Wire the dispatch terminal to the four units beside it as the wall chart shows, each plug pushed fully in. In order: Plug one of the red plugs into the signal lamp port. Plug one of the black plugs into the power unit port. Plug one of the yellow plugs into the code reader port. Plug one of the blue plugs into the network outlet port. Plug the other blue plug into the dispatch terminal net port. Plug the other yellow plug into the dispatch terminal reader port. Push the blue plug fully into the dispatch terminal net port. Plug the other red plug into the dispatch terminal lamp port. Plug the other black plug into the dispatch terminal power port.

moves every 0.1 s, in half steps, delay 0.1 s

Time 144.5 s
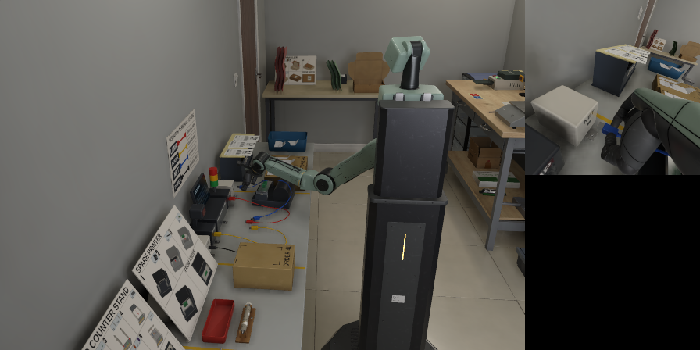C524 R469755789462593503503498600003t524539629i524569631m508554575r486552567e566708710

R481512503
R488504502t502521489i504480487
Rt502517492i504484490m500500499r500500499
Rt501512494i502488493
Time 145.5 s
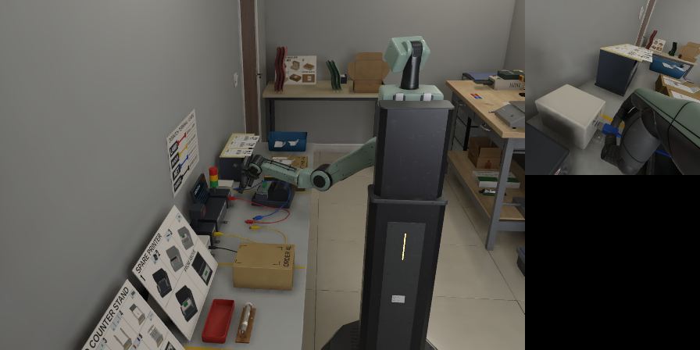C524 R466757789462592504503498600003t524539629i524569631m508554575r486552567e564706711

R496500500
R494500501
R494500501
R494498501
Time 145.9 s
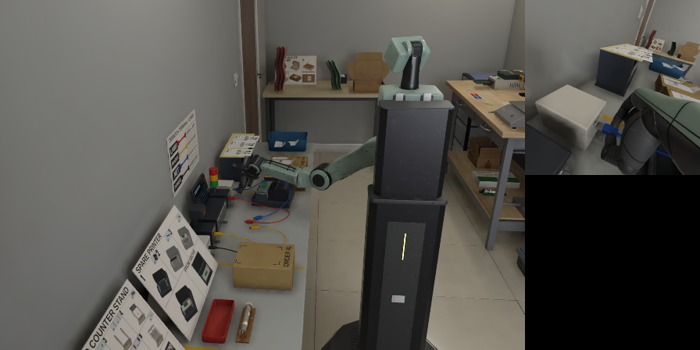C524 R465757790462592504504498600003t524539629i524569631m508554575r486552567e562704711

R494500501
R493500499
R493498499t501512495i502488493
Rt501514494i503486492
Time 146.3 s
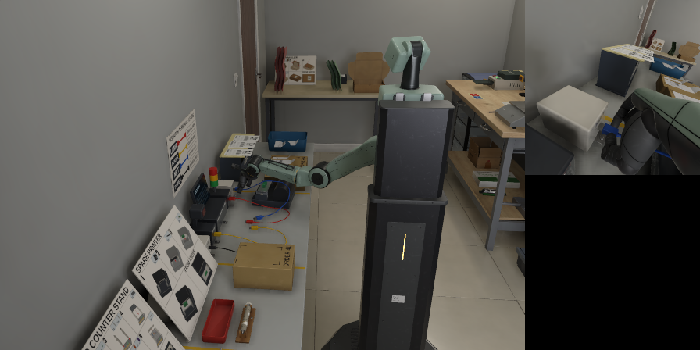C524 R464757790462592504504498600003t523539629i524569631m508554575r486552567e562703712

Rt502516492i504484490
Rt502518491i504482489
Rt503520489i505481487
Rt503522488i505479486
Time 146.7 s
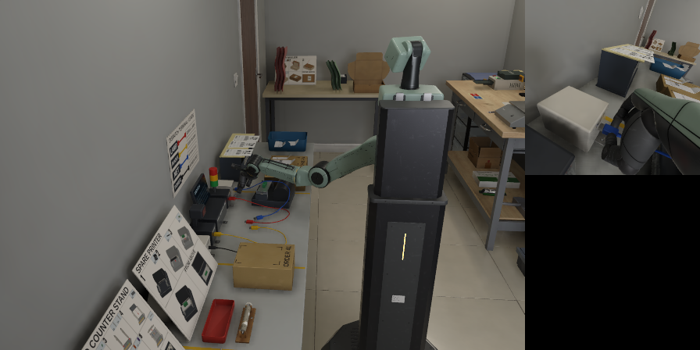C524 R464757790462592504504498600003t523539629i524569631m508554575r486552567e561703712

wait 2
R490500499
R484500500
R481496499
R483496498
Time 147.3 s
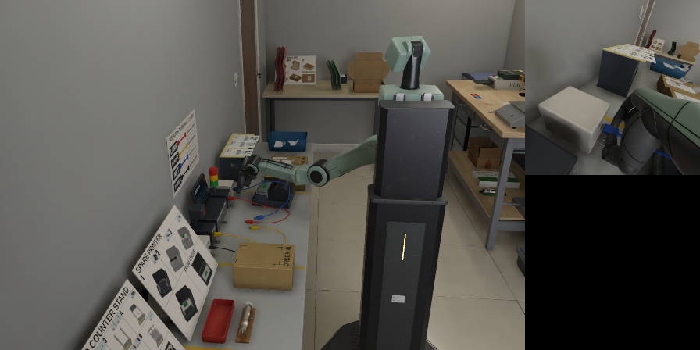C524 R463757790462593504505498600003t522539629i524569631m508554575r486552567e560700712

R483498498
R485500497
R484498495
R483496498
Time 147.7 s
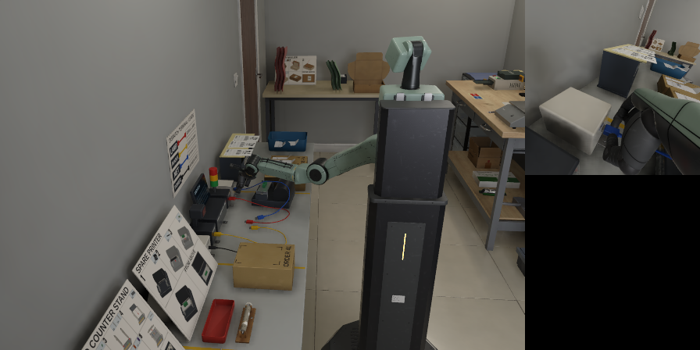C524 R462757791462592504505498600003t521539629i524569631m508554575r486552567e559699712

R482498496
R482500496
R480498497
R480496497
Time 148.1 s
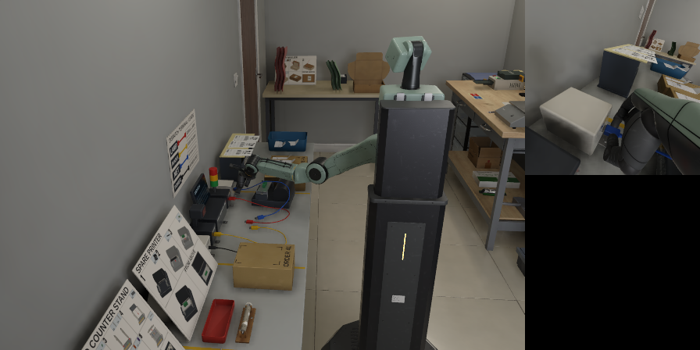C524 R462757791462592504505498600003t520539629i524569631m508554575r486552567e559698713

R477496496
R476496497
hold
R482496496
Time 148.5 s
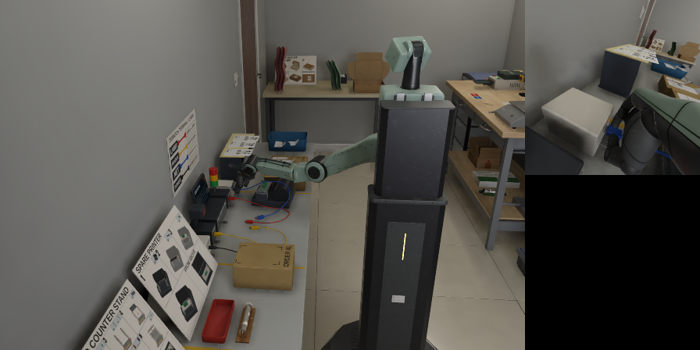C524 R461757791462592504505497600003t519539629i524569631m508554575r486552567e557696713

R491498496
R498498496
R503500496t505522488
R504498495
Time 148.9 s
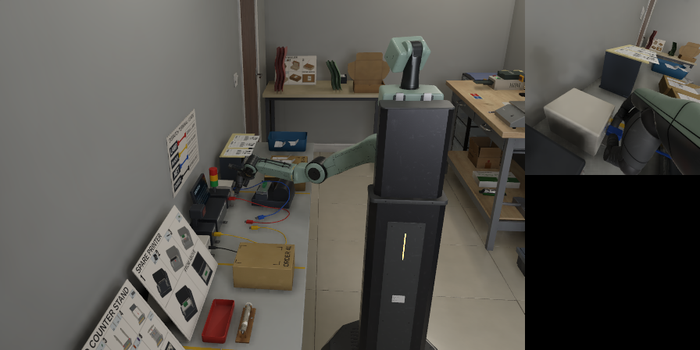C524 R461757790462592504504497600003t520539629i524569631m508554575r486552567e558698712

R504498498
hold
R504498498
hold
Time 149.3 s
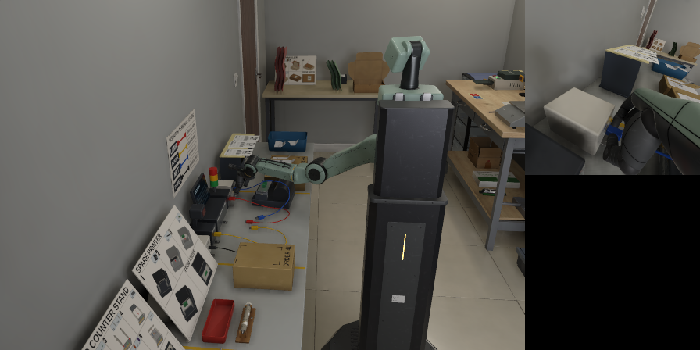C524 R461757790462592504504497600003t521539629i524569631m508554575r486552567e559698712

hold
Rt502512495i503488494
Rt499500500i500499500
R503498496t500499500i499500500
Ri499501500
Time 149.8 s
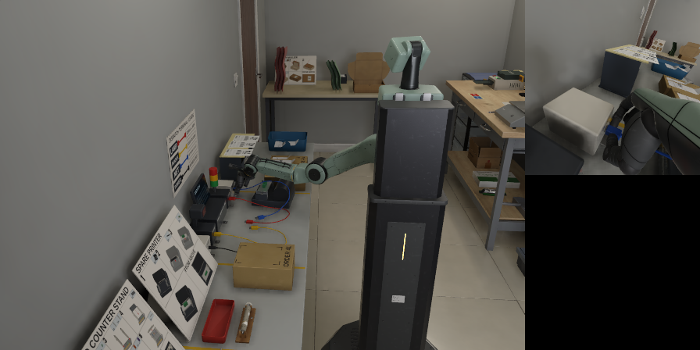C524 R461757790462592504504497600005t520538629i524570632m508554575r486552567e559699712

Rt500499499
Ri500501499
hold
Rt500499500
R507500501i500500499
R515500499
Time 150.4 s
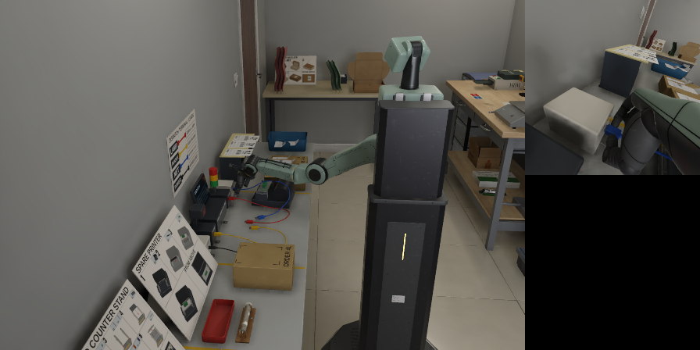C524 R461757790462592504504498600007t521537628i524572631m508554575r486552567e559700712

R517500498t500501500
R509498500t502503500i500501500m500498514r500496513
Rt502501499i500500499r500496512
R500500500t502503498i501496498m500499509r500498508
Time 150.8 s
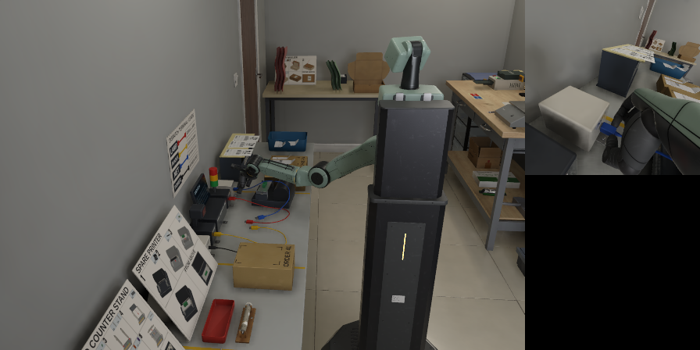C524 R464757790462592504504497600005t521538629i524572631m508552582r487549573e561703711

Rt501504498i501494498m500501497r500501497
Rt500505499i501493498m500500496r500500496
Rm500500496r500500497
Rt501509496i502491495m500500496r500500497
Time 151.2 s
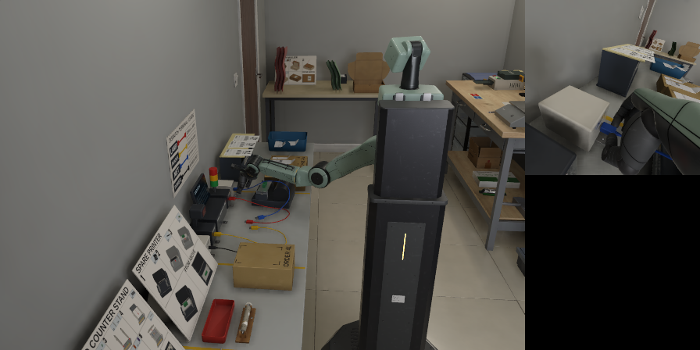C524 R464757790462592504504498600003t522539628i524570630m508552584r487549574e561703711

Rt502516492i503485491r500501497
Rt503520490i504482489m500500496r500501497
Rt502521489i504480488m500500497r500501497
Rm500500497r500501497
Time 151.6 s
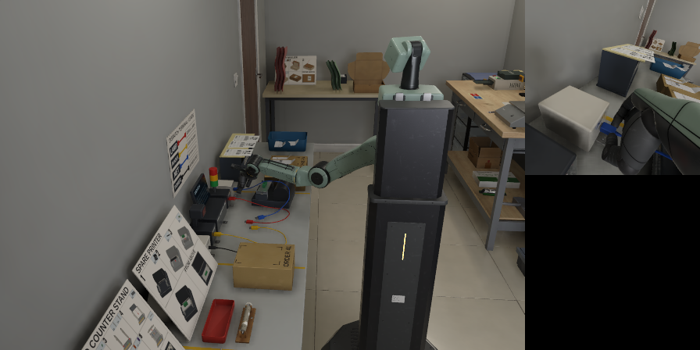C524 R464757790462592504504498600003t522539628i524569630m508553579r486550571e561703711

Rm500501497
Rr500501498
hold
hold
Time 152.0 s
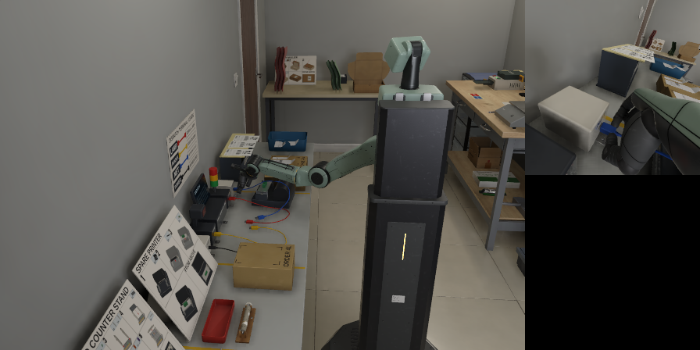C524 R464757790462592504505498600003t522539628i525569630m508554576r486551568e561703711

R497500499
R495498498
R492496498
R490496499
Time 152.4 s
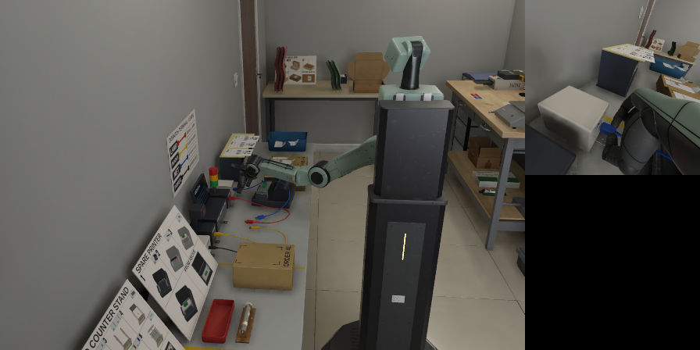C524 R464757790462593504505498600003t522539628i524569631m508554576r486551568e561702712

R490498499
R489500497
R489498497
R489496497
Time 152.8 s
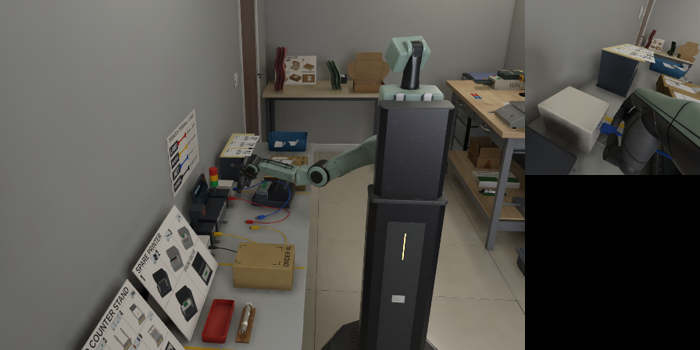C524 R464757790462592504505498600003t521540628i524570631m508554576r486551568e561701712

R487498498
R486500496
R486496496
R486494496
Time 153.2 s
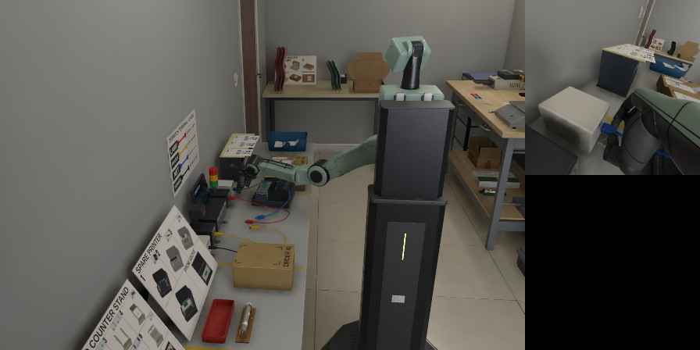C524 R463757790462592504505498600003t520540628i524570631m508554576r486551568e560701712

R487498498t505521489r500501500
R487500498
R485498497
R485496497
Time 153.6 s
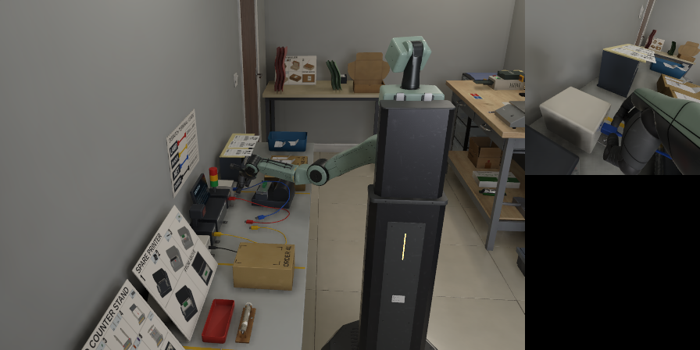C524 R463757790462592504505498600003t520540628i524570631m508554576r486552568e560700712

R483496498
R481496499
hold
R483496498
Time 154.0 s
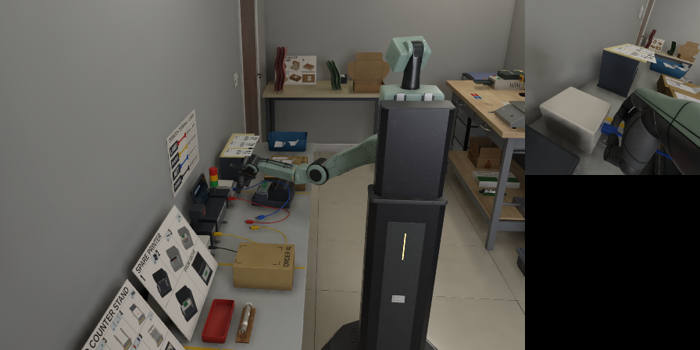C524 R463757790462593504505498600003t520540628i524570631m508554576r486552568e559699712

R489498497
R495498498
R497498499
R499498498
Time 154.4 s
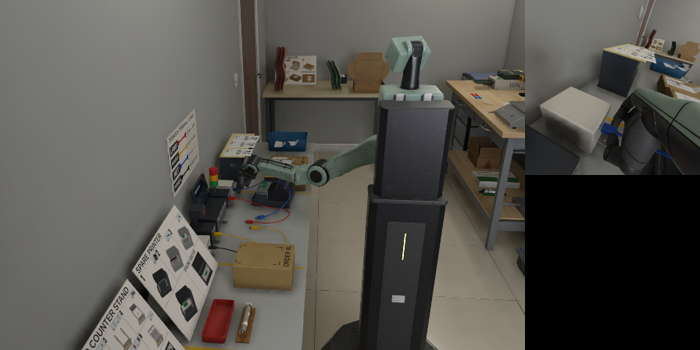C524 R463757790462592504505498600003t520540628i524570631m508554576r486552568e560701712

hold
hold
R500500500t503516493i503484491
Rt501506498i501494498
Rt500499500i500501500
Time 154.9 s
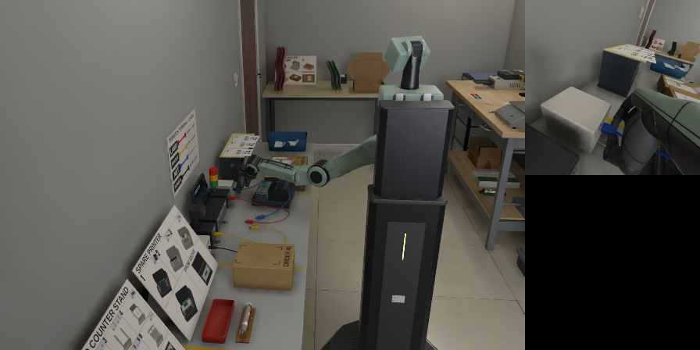C524 R463757790462592504504498600004t521539628i524571631m508554576r486552568e560701712

hold
Rt500499500i500501500
R497500499t500499500i500501500
R499500498t500499500
R504500498
R506500499
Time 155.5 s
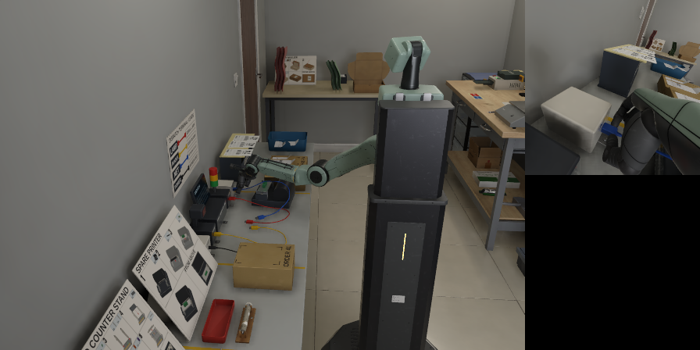C524 R463757790462592504504498600006t521537628i524572631m508554576r486552568e561702712

R506500499
Rt500501500
Rt500502500
hold
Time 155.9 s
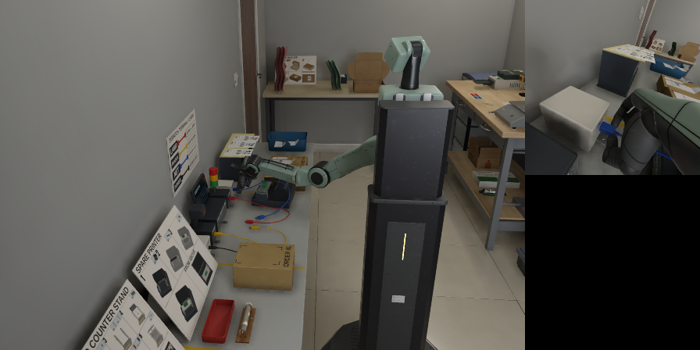C524 R464757789462592504504498600006t520538628i524572631m508554576r486552568e561703711

hold
R494500501t502500500i500495499m499499514r500496512
R488500502i501494499
Rt502501500i500499499
Rt501510496i501494496m500501501r500500501
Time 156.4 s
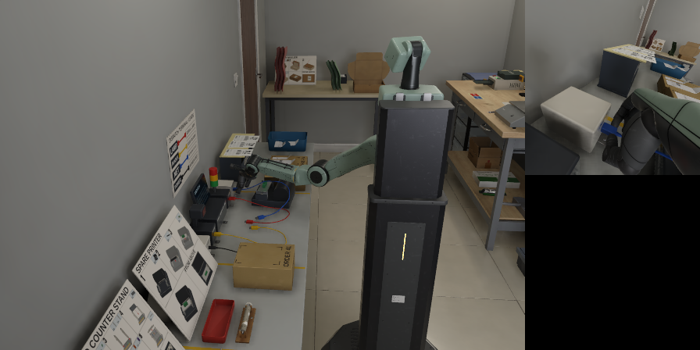C524 R462757790462592504504498600004t522537629i525569631m508552588r487548578e560700712

Rt502518491i502487491m500500496r500500497
Rt503522488i504481488
Rt503521489m500500496r500500496
Ri504480488m500500496r500500497
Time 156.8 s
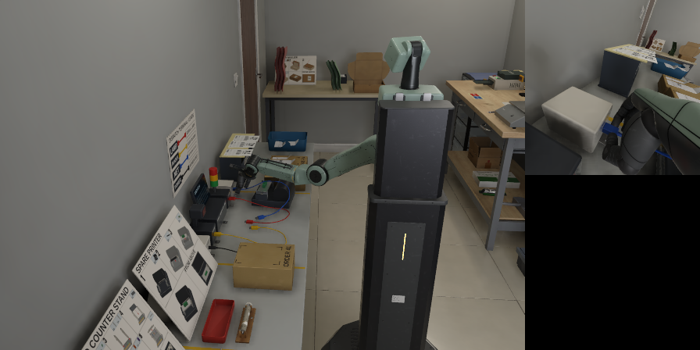C524 R462757790462592504504498600002t522540628i524570630m508552586r487548576e560700712

Rr500500497
Rm500500496r500501497
hold
Rm501500496r500501497
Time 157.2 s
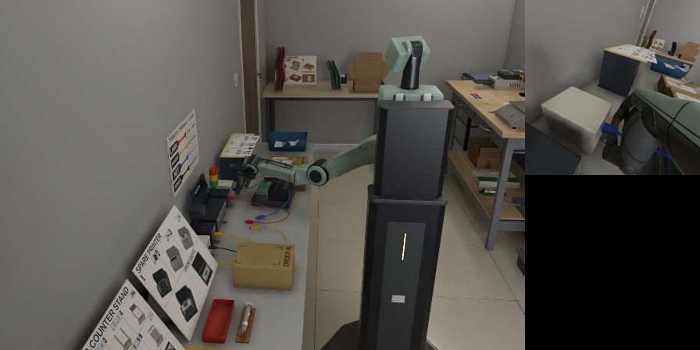C524 R462757790462592504505498600002t522540628i525570631m508553581r486549572e560700712

R497498499
Rm500501497r500501497
hold
R496498500
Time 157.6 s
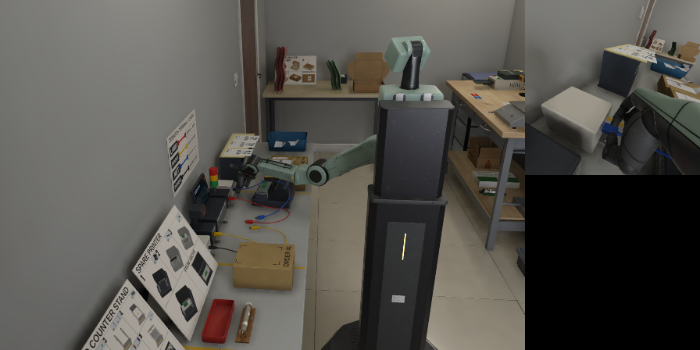C524 R462757790462592504505498600002t522540628i525570631m508553577r486550569e560700712

R491496500t502521489m500501499r500502499
R488494500
R488494500
R488496500
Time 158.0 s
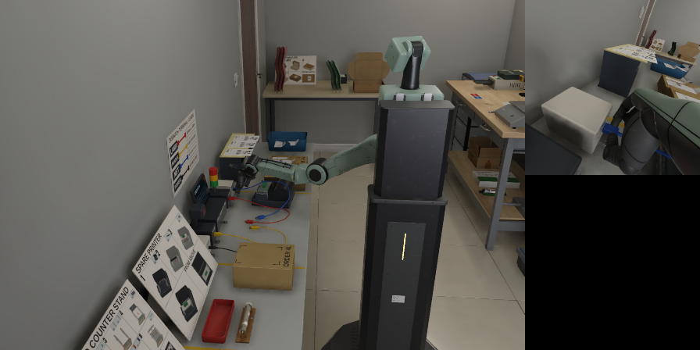C524 R462757790462593504505498600003t521540628i525570631m508554576r486552568e559699712

R486498499
R486496499
R486494499
R486496499
R484498500
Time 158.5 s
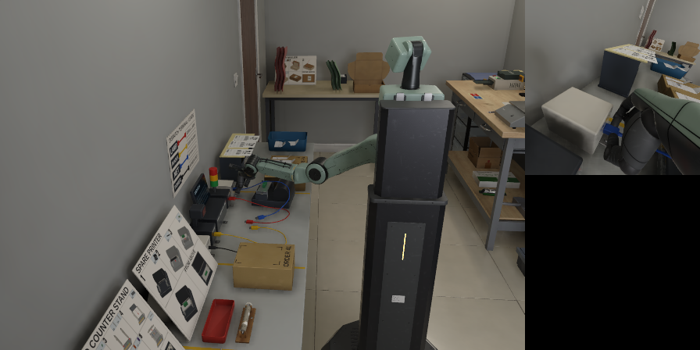C524 R462757790462593504505498600003t520540628i525570631m508554576r486552568e559698712

R484496500
R483494498
R481494499
R481496499
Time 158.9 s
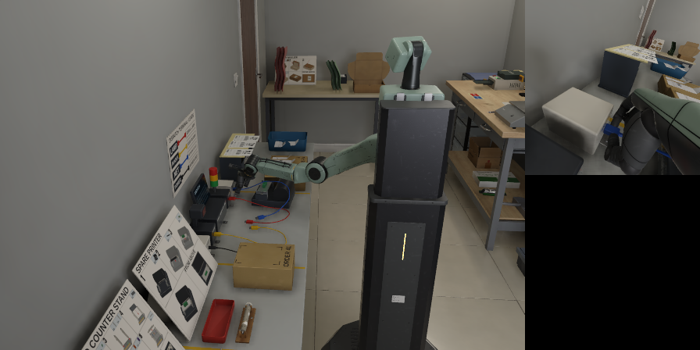C524 R461757790462593504505498600002t518540628i525570631m508554576r486552568e558697713

R481496499
hold
R488496500
R495498498
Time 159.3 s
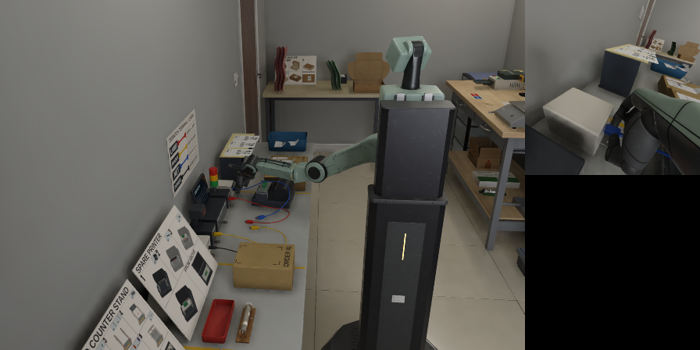C524 R461757790462592504505498600002t518541628i525570631m508554576r486552568e558698713

R497498499
R499498498
hold
hold
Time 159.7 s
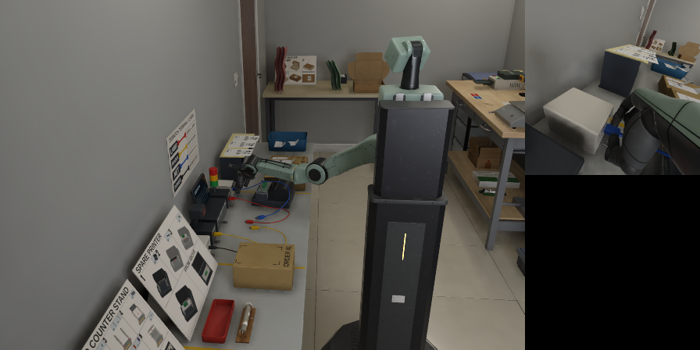C524 R461757790462592504505497600002t518541628i525570631m508554576r486552568e559699712

R498498501t505516492i502484491
Rt502506498i501494498
Rt500499500i501500500
R500500500i501501500
R497500499t500499500
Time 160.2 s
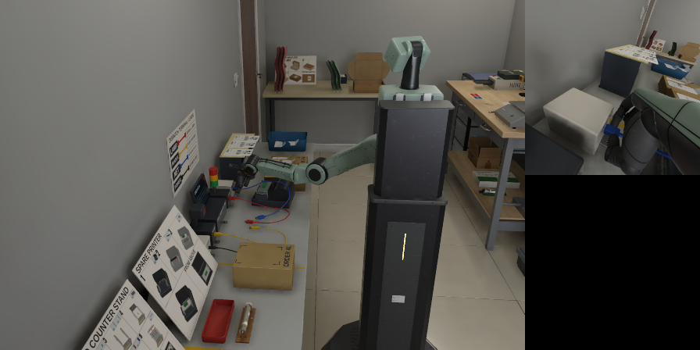C524 R461757790462592504504497600005t518539629i526571632m508554576r486552568e559699712

Ri499501499
R502500499t501499500
R512500498i500501500
R519500497
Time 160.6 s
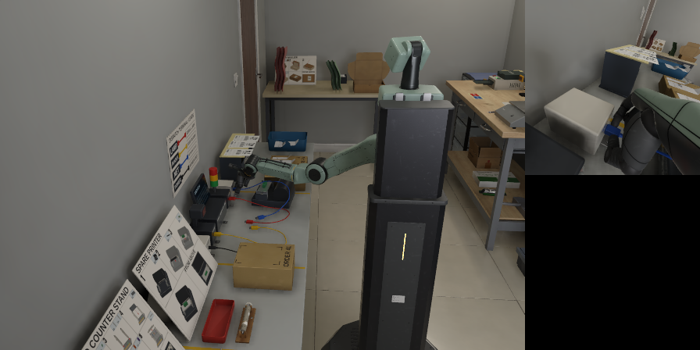C524 R462756790462592504504497600006t519538629i525572631m508554576r486552568e560700712

R515502499
R506500499t500501500
Rm500500501r500500501
Rt501501500i499501500m500499505r500498505
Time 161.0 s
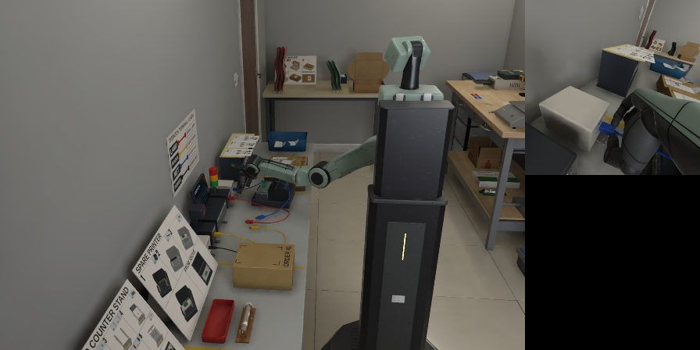C524 R464757790462592504504497600006t519538628i525573631m508554576r486552568e561703711

Rt501501500
Rm500499504
R500496500t501499500i500502500
R507480501t501495500i499505499m500499503r500499502
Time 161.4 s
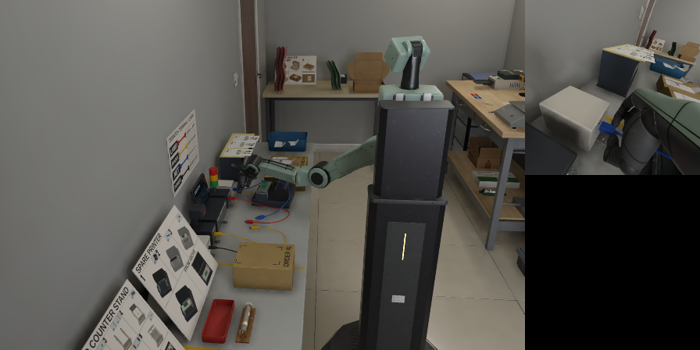C524 R464756789462592504504498600006t520539629i524574631m508553581r486550573e561703711

R513460500t502494500i499506499m500499505r500499504
R521442497m500500506r500499505
R527430492500498500500m500500505r500499505
R532430476499494498500
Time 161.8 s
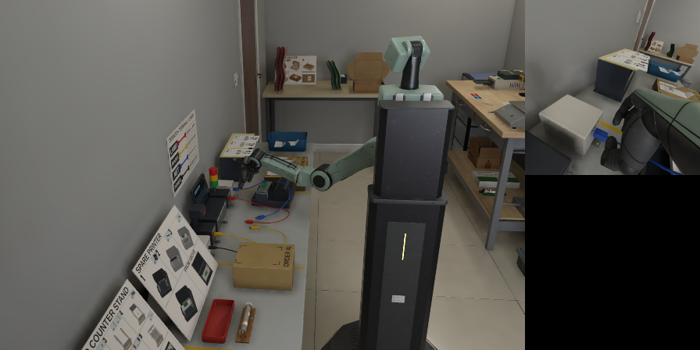C524 R468745789462592504504497600014t522533629i523580630m508552587r487548578e565707710

R535436460499492498500m500500502r500500502
R538452445499488498500
R546476429499486498500
R552494415497482499500
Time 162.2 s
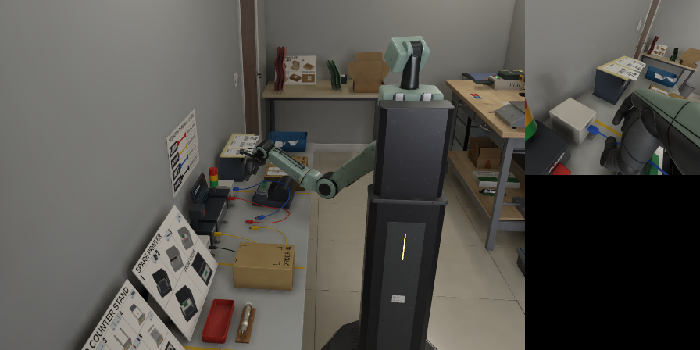C524 R477734777462592501496497600014t522533629i523580630m508552589r486548580e572717704

R554500407496480497500
R558500402496480497500
R560502401496480497500
R559504399496478497500
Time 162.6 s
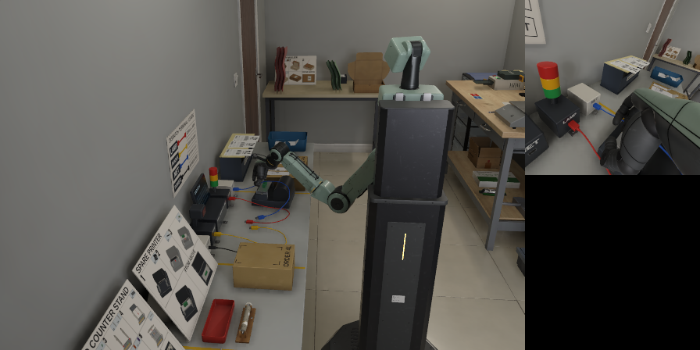C524 R489734756463593495482498598014t522533629i523580630m508552589r486548580e584729694

R558508402498478496500
R555520409498480496500
R542546427496484497500
R528564451497488499500
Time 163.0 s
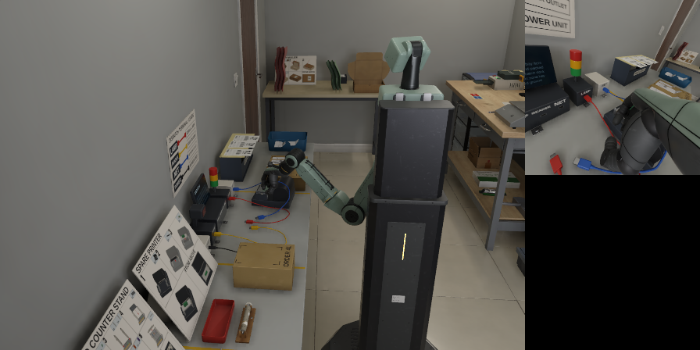C524 R501739736465593489468499595014t522533629i523580630m508552589r486548580e598737684

R517560473
R508544486497496499500
R503522494
hold
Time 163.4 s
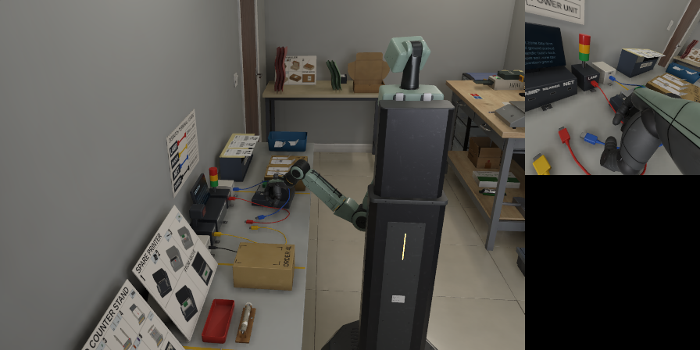C524 R503748732466593487465500594014t522533629i523580630m508552589r486548580e605740681

hold
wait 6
R489518497500504500500
R476538493500506500500
R469550489500506500500
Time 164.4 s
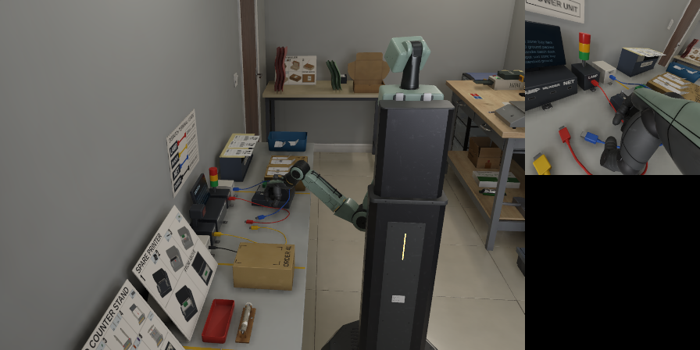C524 R502751732466593487467500594014t522533629i523580630m508552589r486548580e604740680

R468550488502506499500
R475542491500506500500
R483532493501504502500
R489526497
